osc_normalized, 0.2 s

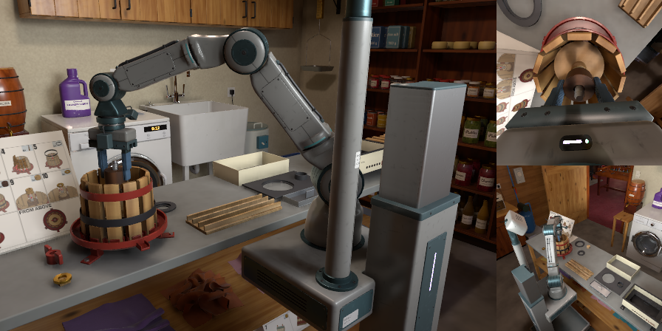R 449 414 947, 0 1 -100, -81 -58 0, 54. Base. Camera -539 772 1265, 74 -61 -28, -63 -78 1

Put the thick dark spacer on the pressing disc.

[0.002, 0.002, -0.112, 0.000, 0.000, 0.000, 0.19, 0.000, 0.000, 0.000]
